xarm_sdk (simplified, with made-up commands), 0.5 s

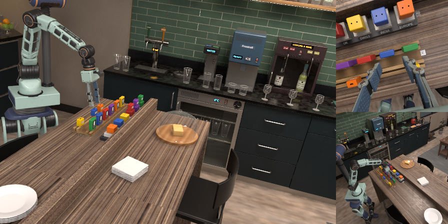R 475 238 161, 15 12 -98, 63 -78 0, 56. Base. Camera 2030 -442 842, -73 57 -39, 57 81 12
arm.set_servo_cartesian([475.1, 238.4, 161.3, 179.9, -11.0, 38.9])
arm.set_gripper_position(344)
base.move(0.0, 0.0, 0.0)

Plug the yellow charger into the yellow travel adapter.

arm.set_servo_cartesian([474.8, 158.6, 121.6, 179.8, -10.3, 39.0])
base.move(0.0, 0.1, 0.0)
